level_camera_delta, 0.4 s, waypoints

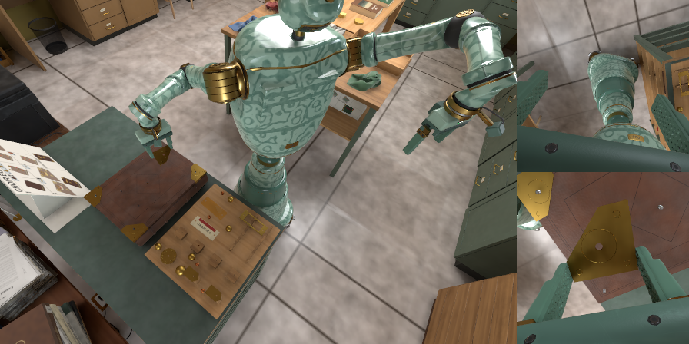R -308 795 595, 0 100 -1, -77 0 -63, 67. L 502 500 443, 0 100 -1, -91 0 -42, 110. Base. Camera 1008, 7 84 54, 100 -8 0

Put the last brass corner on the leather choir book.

R480510590501578500490 L500501500501500500500 B500500500
